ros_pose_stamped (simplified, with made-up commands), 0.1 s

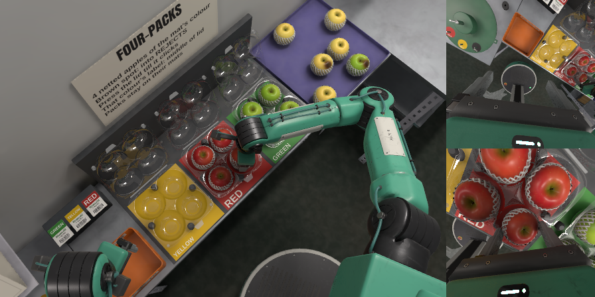R 474 -366 61, 6 0 -100, 38 -92 2, 75. L 576 73 406, 0 0 -100, 0 -100 0, 110. Base. Camera 380 -12 1193, 13 -29 -95, -92 -40 0
right_pose: {position: {x: 0.4741, y: -0.3659, z: 0.0610}, orientation: {x: 0.980, y: 0.195, z: 0.030, w: 0.003}}
right_gripper: {position: 0.0746}
left_pose: {position: {x: 0.5756, y: 0.0731, z: 0.4060}, orientation: {x: -1.000, y: 0.000, z: 0.001, w: 0.001}}
left_gripper: {position: 0.1100}
base: {forward: 0.0000, left: 0.0000, turn_left: 0.000}

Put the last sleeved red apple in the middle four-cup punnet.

right_pose: {position: {x: 0.4735, y: -0.3661, z: 0.0613}, orientation: {x: 0.980, y: 0.195, z: 0.030, w: 0.003}}
right_gripper: {position: 0.0714}
left_pose: {position: {x: 0.5754, y: 0.0730, z: 0.4061}, orientation: {x: -1.000, y: 0.000, z: 0.001, w: 0.001}}
base: {forward: 0.0000, left: -0.0001, turn_left: 0.000}
